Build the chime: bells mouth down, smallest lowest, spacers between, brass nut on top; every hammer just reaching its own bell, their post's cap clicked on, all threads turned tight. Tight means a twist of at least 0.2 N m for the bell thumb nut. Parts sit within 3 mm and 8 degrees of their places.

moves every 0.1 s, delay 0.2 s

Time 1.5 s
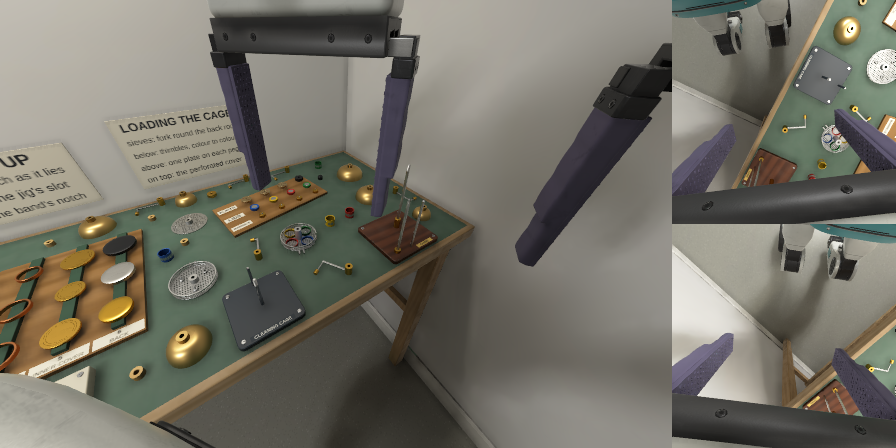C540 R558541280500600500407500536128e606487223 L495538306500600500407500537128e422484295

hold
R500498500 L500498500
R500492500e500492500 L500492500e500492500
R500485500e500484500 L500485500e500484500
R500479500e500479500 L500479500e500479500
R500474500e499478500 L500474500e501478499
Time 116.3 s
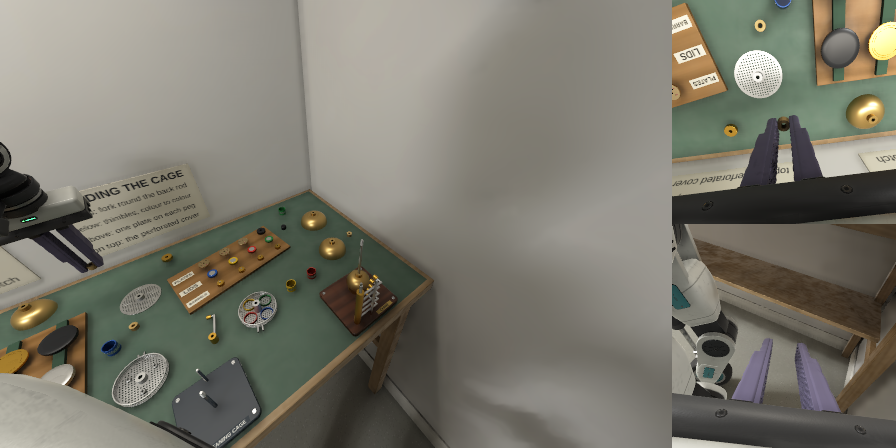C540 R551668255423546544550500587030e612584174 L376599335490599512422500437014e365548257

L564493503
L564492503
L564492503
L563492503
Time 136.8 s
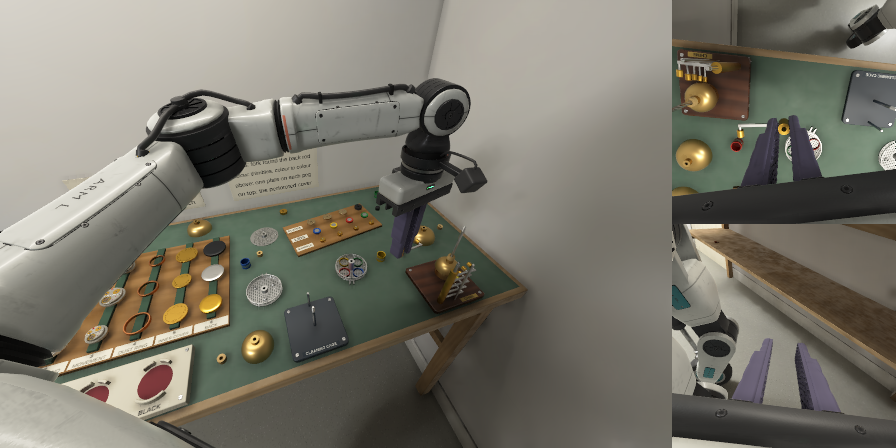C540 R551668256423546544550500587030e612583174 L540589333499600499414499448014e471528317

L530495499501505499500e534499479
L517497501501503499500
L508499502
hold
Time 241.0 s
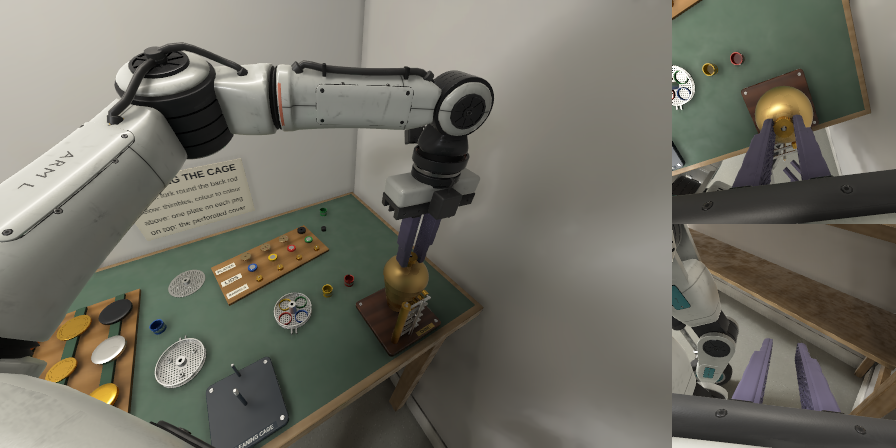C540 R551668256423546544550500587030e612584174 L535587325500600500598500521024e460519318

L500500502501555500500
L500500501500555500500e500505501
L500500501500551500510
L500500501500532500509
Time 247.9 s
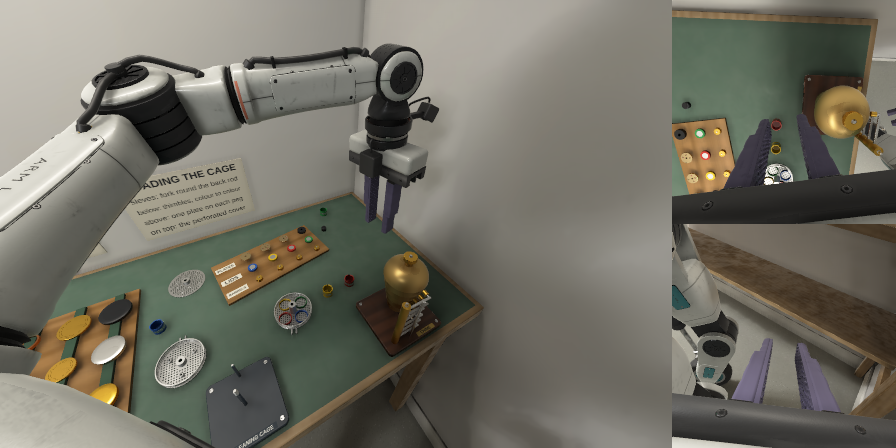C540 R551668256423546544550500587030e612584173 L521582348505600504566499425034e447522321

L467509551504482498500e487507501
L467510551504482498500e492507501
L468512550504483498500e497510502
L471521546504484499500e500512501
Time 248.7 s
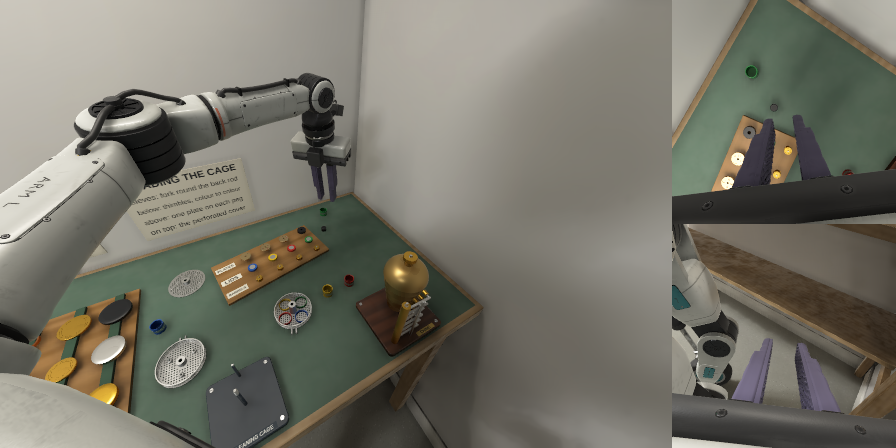C540 R551668256423546544550500587030e612584174 L493595390507598517595499468024e439531323

L501529501
L501514500
hold
hold
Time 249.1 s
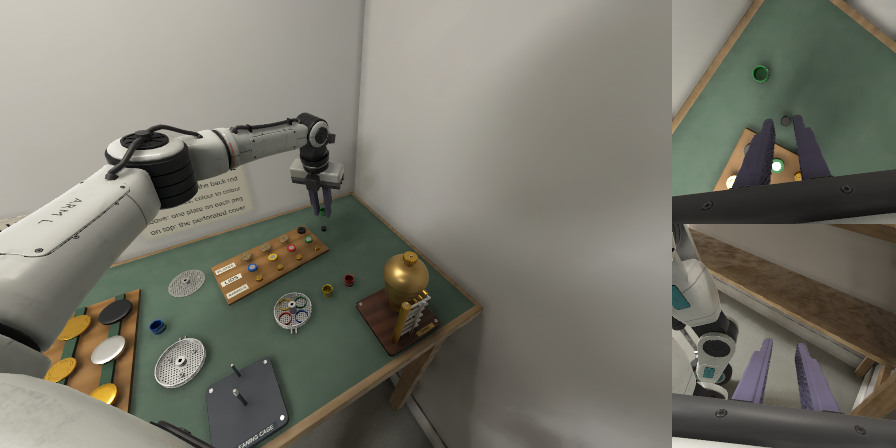C540 R551668256423546544550500587030e612584173 L491613394506598519596500472024e440540323

hold
L500511499
L500523499
L500527499e503510500
L500523500
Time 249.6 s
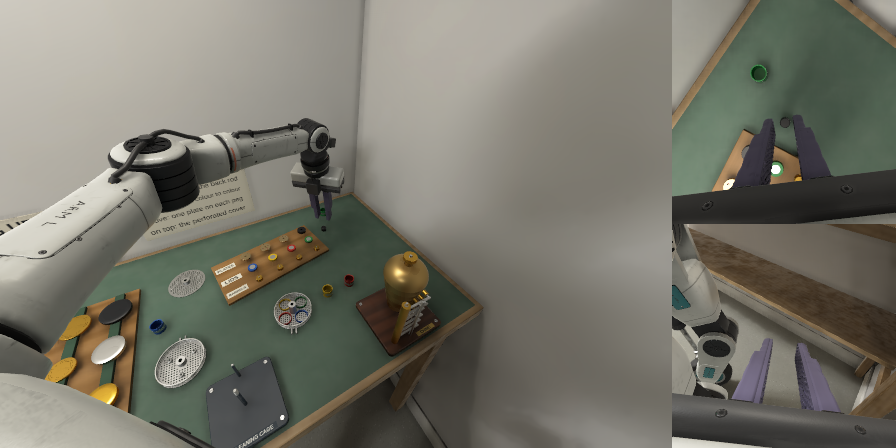C540 R551668256423546544550500587030e612584174 L491615394506598519596500472024e440541324

L500515500
L500507500501500500476
hold
L500500500500500500500
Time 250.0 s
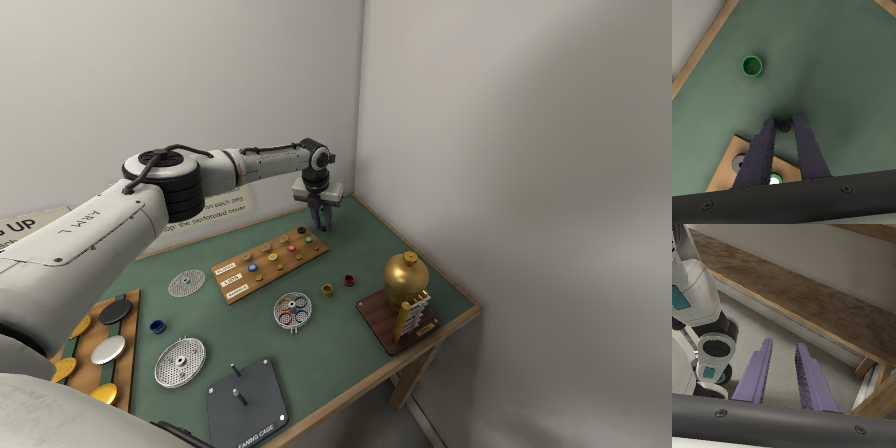C540 R551668256423546544550500587030e612584174 L491625394506598519596500472024e441545323

hold
hold
hold
L500497499
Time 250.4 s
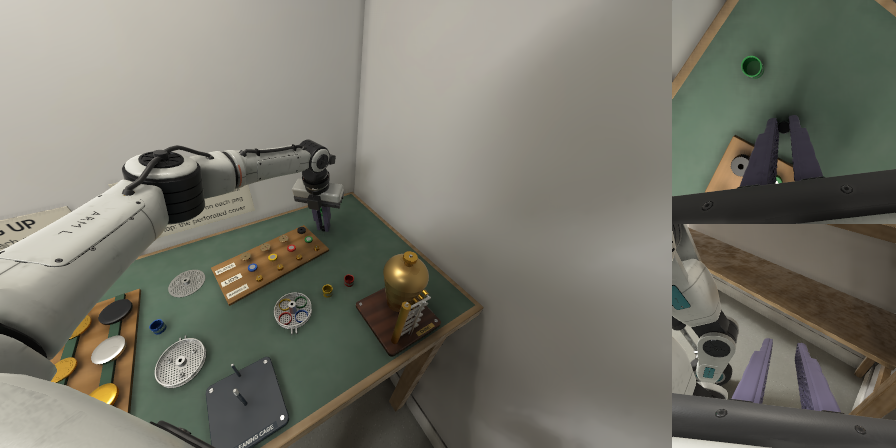C540 R551668256423546544550500587030e612584174 L491625394506598519596500472015e441545323

L500479499
L501459498
L504446490
L509444478e487468498
L515454463e483471496
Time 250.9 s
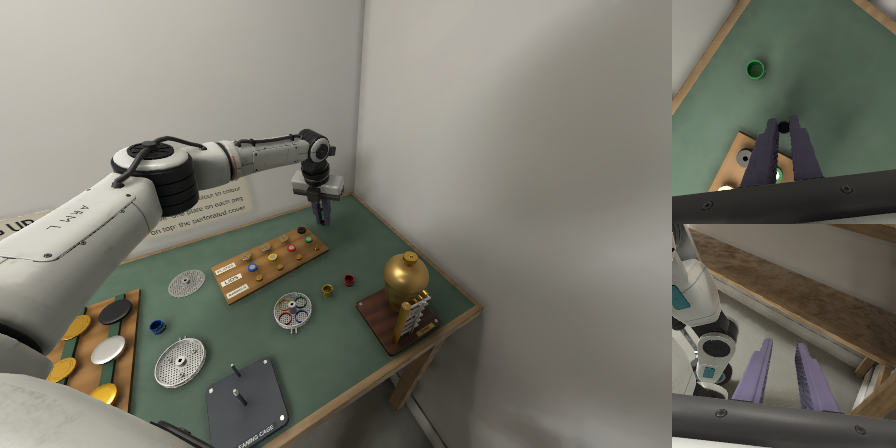C540 R551668256423546544549500587030e612584173 L491614393506598520596500472015e438538323

L520469449e484478496
L523481442e488484496
L524487440e495487497
L525489438e501488498
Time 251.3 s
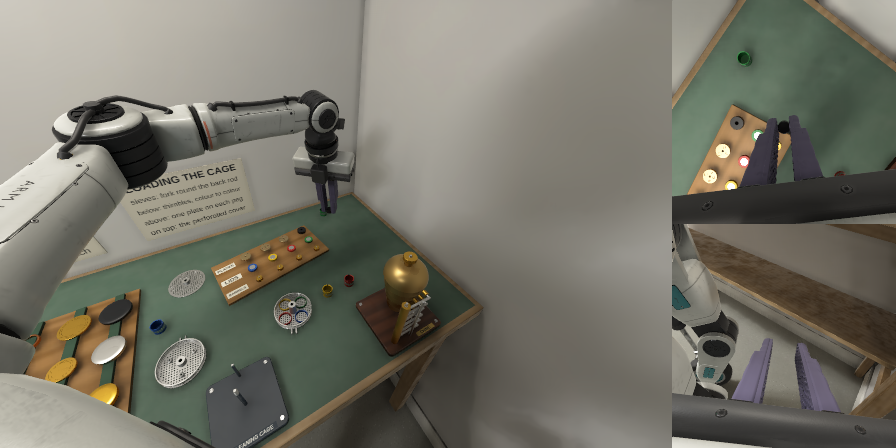C540 R551668256423546544550500587030e612584174 L497597379506598520596500472015e432530322

L526488438
L526489438
L526490438
L525489438e523485498
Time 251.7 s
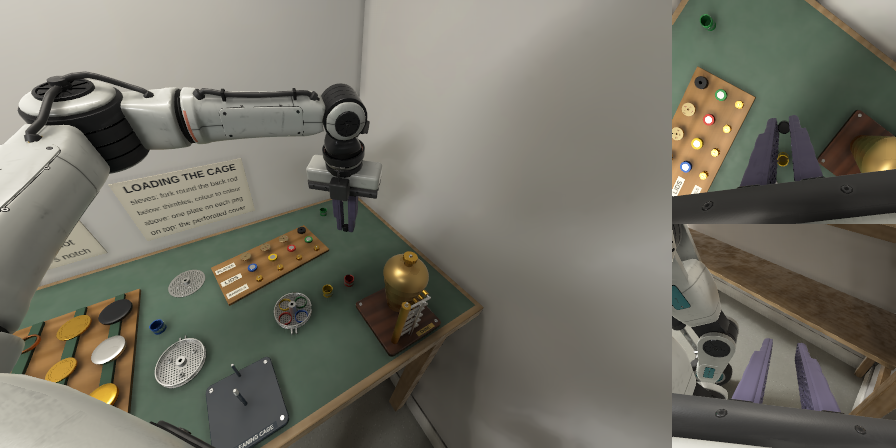C540 R551668256423546544550500587030e612584174 L508591352506598520596500472015e431524321

L526488438e528483497
L525489439e533483495
L525490441e535486494
L521495449e533491494
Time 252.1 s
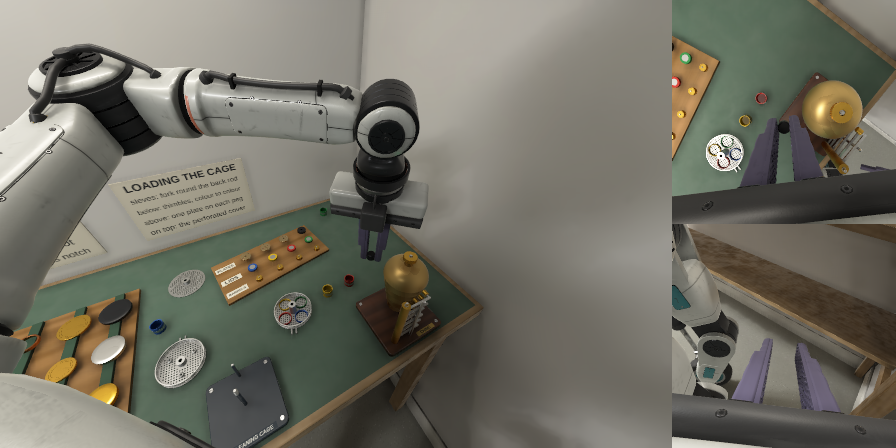C540 R551668256423546544550500587030e612584174 L519586325506598520596500472015e440517320

L516502460e529495494
L509508477
L504511492
L501508499
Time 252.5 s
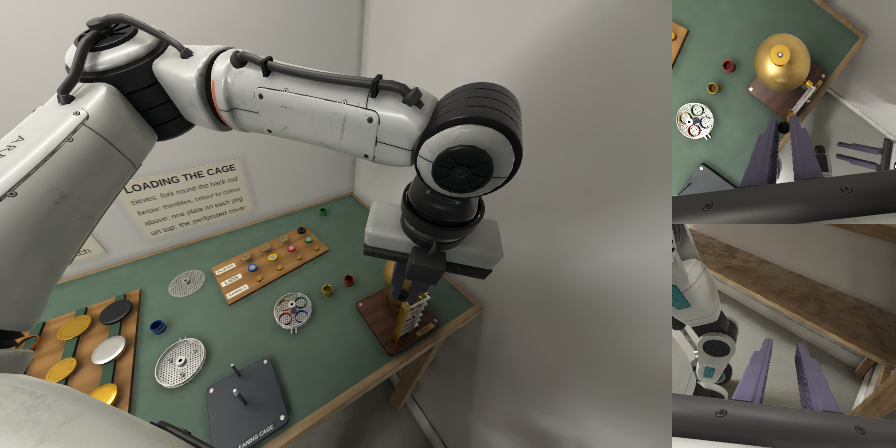C540 R551668256423546544549500587030e612584174 L528584303505598520596500472015e454513317

hold
hold
L502501509
L504502517500500501500
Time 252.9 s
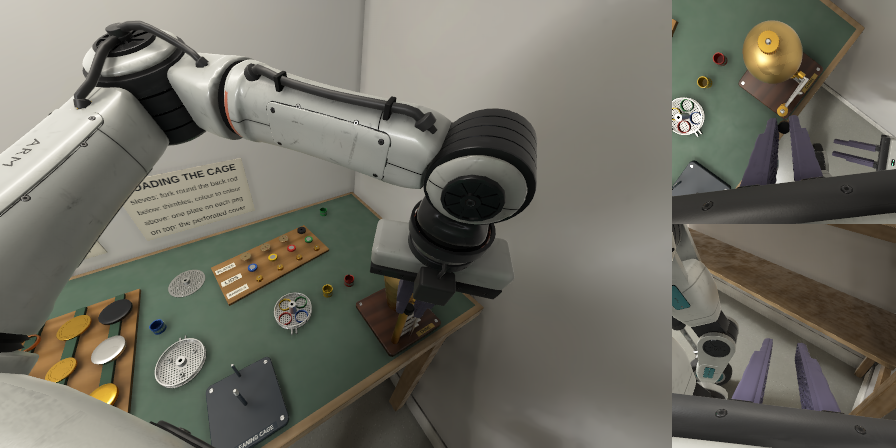C540 R551668256423546544550500587030e612584173 L529587301506598519596500472015e456514317

L503503513
L501504504
L500506500
L500508500
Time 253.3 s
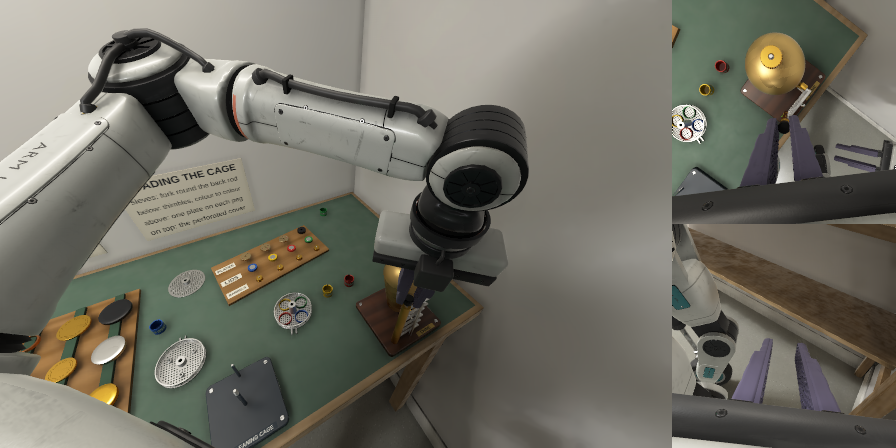C540 R551668255423546544550500587030e612584173 L530587305505598519596501472015e456515318

L500506500
hold
hold
hold
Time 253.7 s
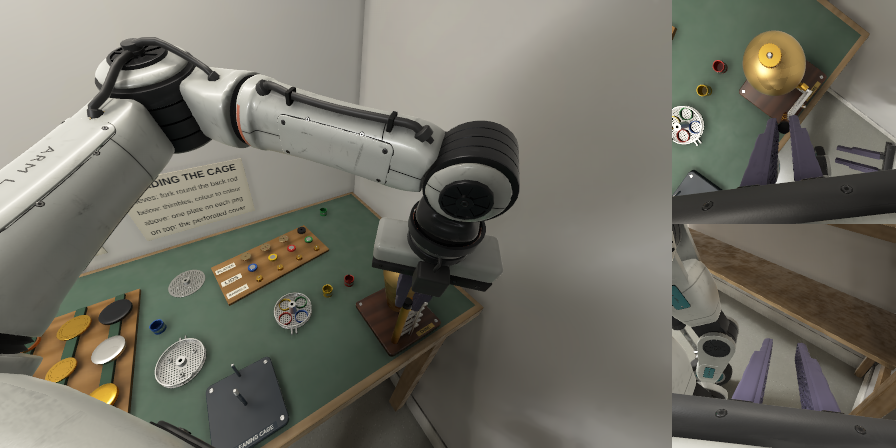C540 R551668256423546544550500587030e612584174 L530590306505598519596501472015e456517318

L500502500499500500510
L500502500500500500509
L500502500500500500500
L500501500
L500499500499500500500
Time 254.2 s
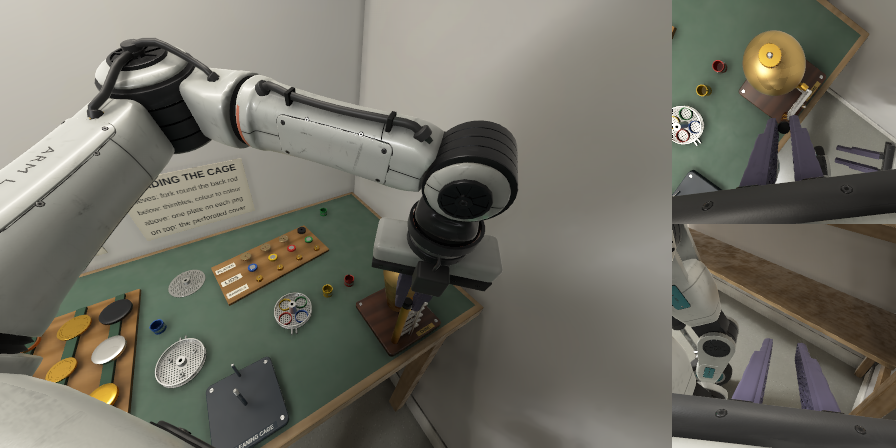C540 R551668256423546544550500587030e612584174 L530590306505598519596500472024e456517318

L500493499495500501500
L499488499491500502500
L499491499488500503500
L500497499487500504500
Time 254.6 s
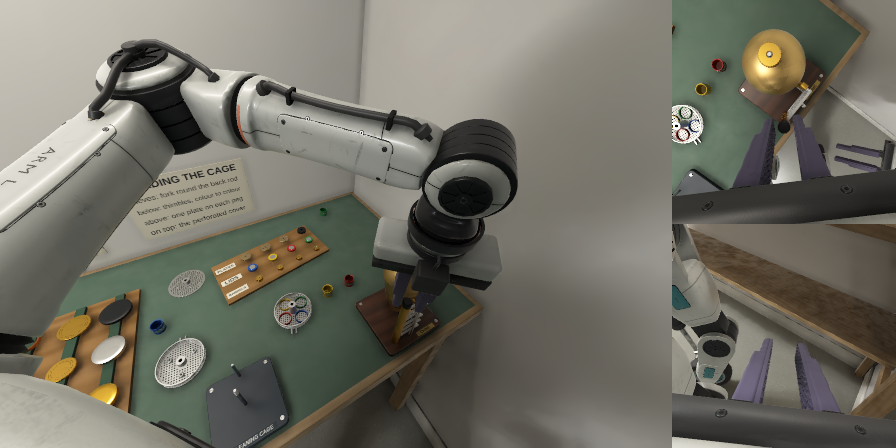C540 R551668256423546544550500587030e612584174 L530588305504599514596500472024e456517319

L500500500492500503500
L501500500497500501500
hold
L500500500500500500476
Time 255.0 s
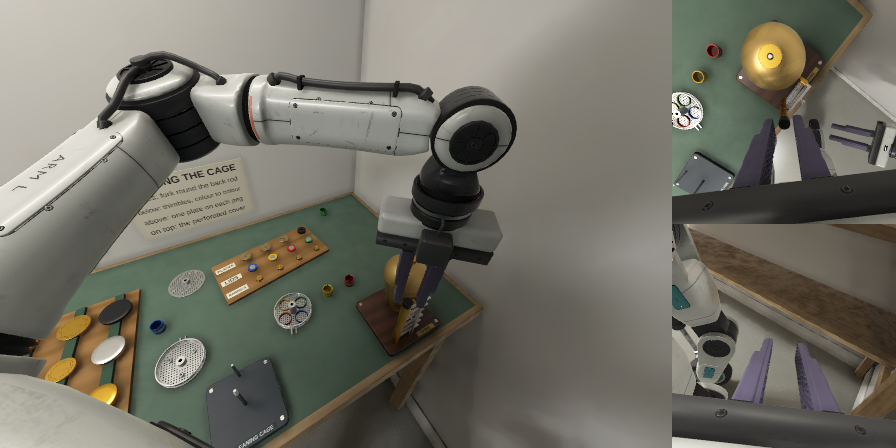C540 R551668255423546544550500587030e612584173 L530587305500600500596500472024e456520319

hold
hold
hold
hold
hold
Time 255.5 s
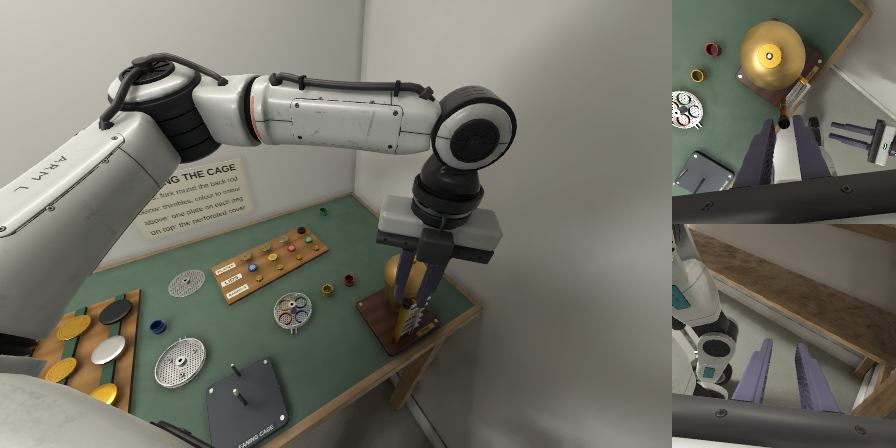C540 R551668256423546544550500587030e612584174 L530587305500600500596500472013e456520319

hold
L500503500
L500506500
L500509500e500500500
L500511500
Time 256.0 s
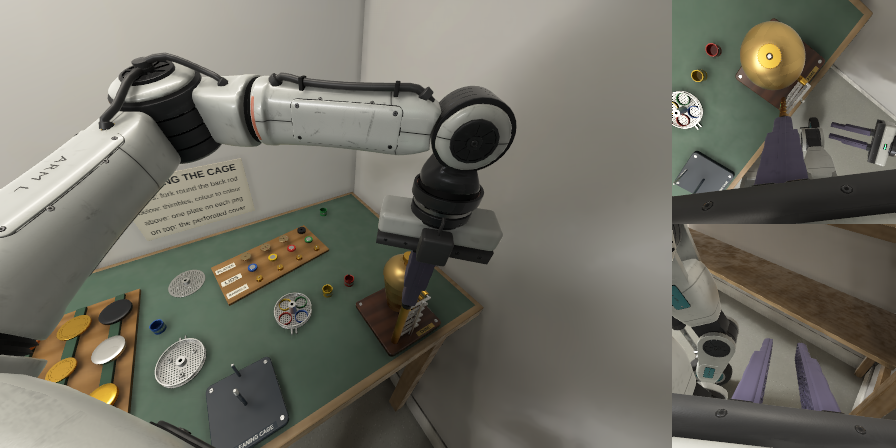C540 R551668256423546544550500587030e612584174 L530588305500600500596500472000e456521320

L499515500
L499519500
L499519500
hold
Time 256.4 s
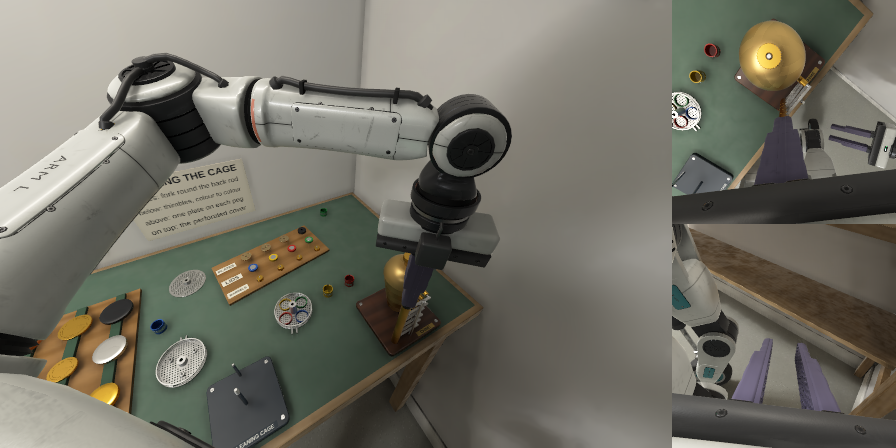C540 R551668256423546544550500587030e613584174 L530589306501600500596500472000e456520320

hold
L500501501
L500483503499500501540
L503466512500500500540
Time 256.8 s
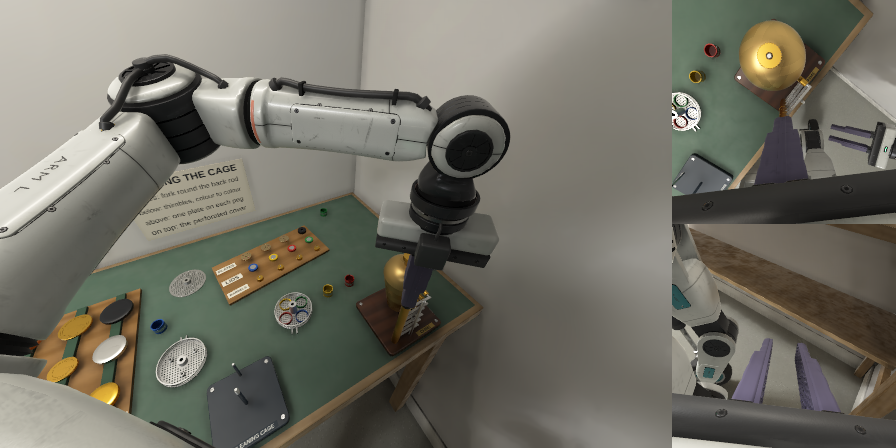C540 R551668256423546544550500587030e612584174 L530589306500600500596500472000e456520320

L506458521501500500540
L509462529500500500540e508483493
L510467533500500500540
L508472531500500500540
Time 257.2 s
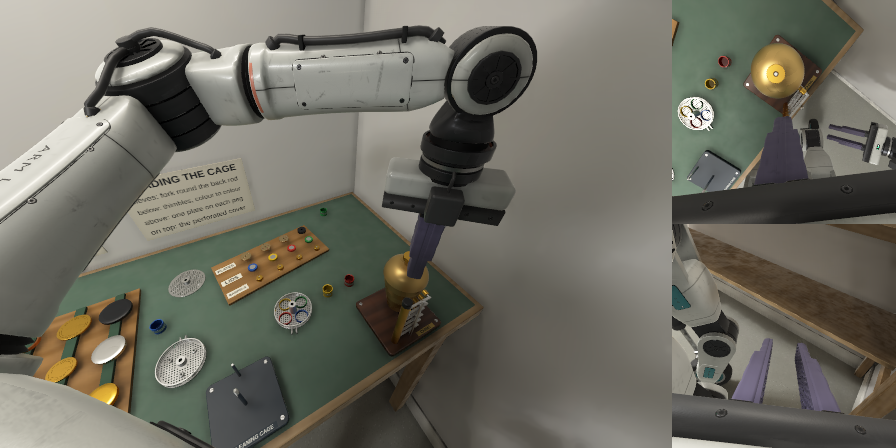C540 R551667256423546544550500587030e613584174 L532575312500600500596500472001e457516318

L506478524500500500540
L504487514501500500540
L501496504501500500537
hold
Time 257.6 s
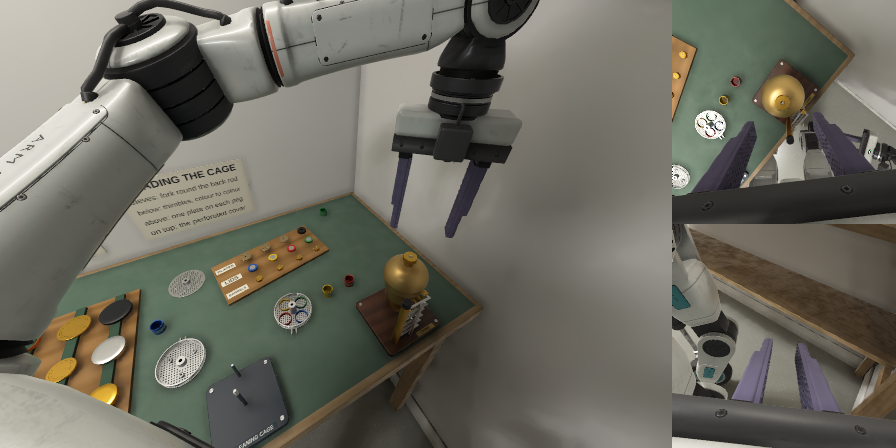C540 R551668256423546544550500587030e612584173 L535563324499600499596500472092e463511315

L500501500
hold
hold
hold
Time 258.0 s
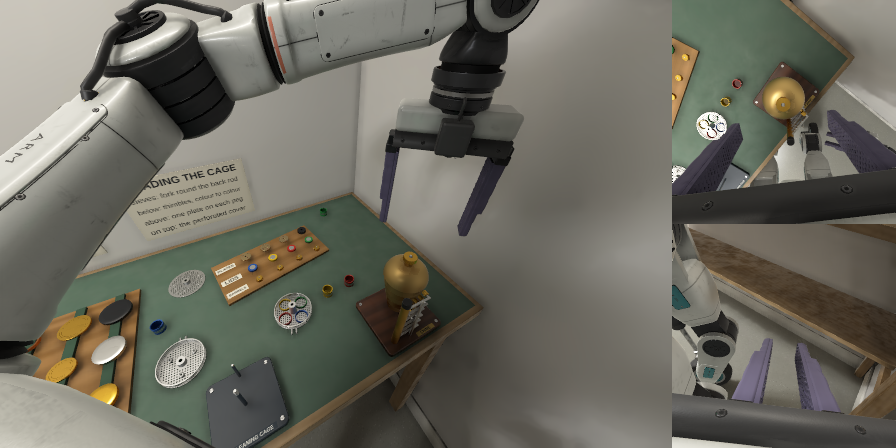C540 R551668256423546544550500587030e612584174 L535563324500600500596500472110e462511315

hold
hold
hold
hold
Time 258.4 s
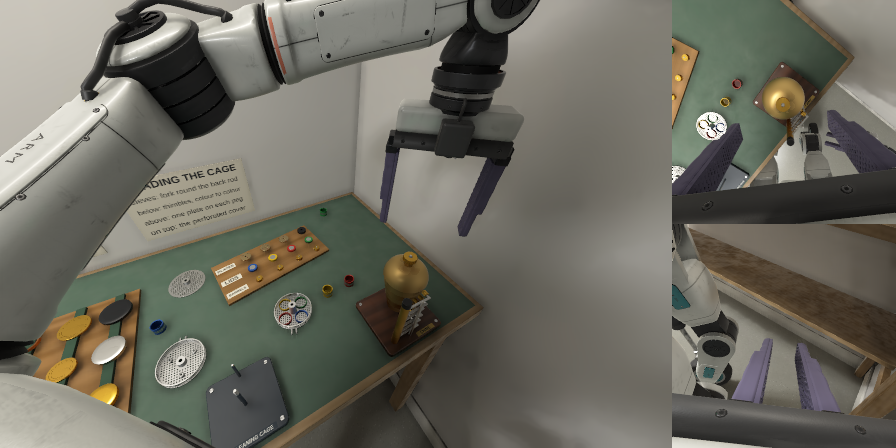C540 R551668256423546544550500587030e612584174 L535563324500600500596500472110e462511315

hold
hold
hold
hold
